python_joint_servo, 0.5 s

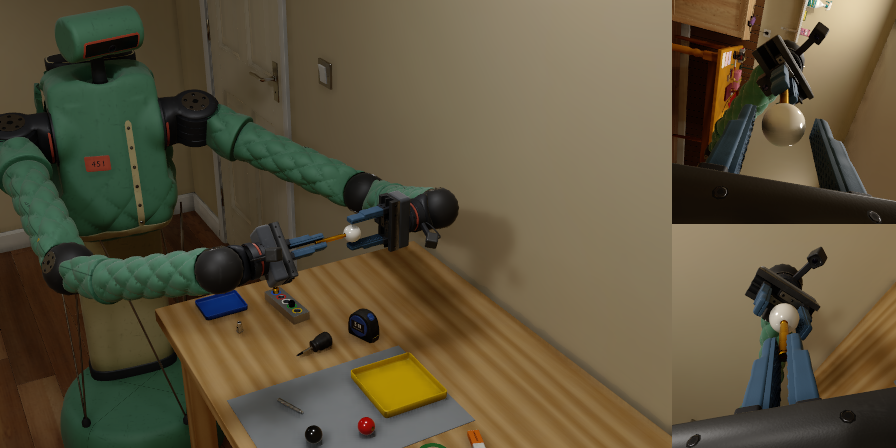R joints 74 -5 -39 47 119 -68 -21, 980 284 358, -17 99 -2, 69 11 -72, 8. L joints 66 44 -38 68 -38 73 24, 965 365 357, 17 -99 1, 1 1 100, 47. Torso joints 585. Camera 2347 -207 1117, -84 32 -44, 37 93 -2
right.servo_j([1.294, -0.090, -0.675, 0.819, 2.070, -1.187, -0.363])
right.gripper.move(0.008)
left.servo_j([1.143, 0.775, -0.660, 1.181, -0.671, 1.269, 0.415])
left.gripper.move(0.047)
torso.move(0.585)

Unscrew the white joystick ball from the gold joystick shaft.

right.servo_j([1.323, -0.064, -0.766, 0.811, 2.176, -1.162, 0.723])
right.gripper.move(0.000)
left.servo_j([1.077, 0.702, -0.479, 1.187, -0.820, 1.324, -0.633])
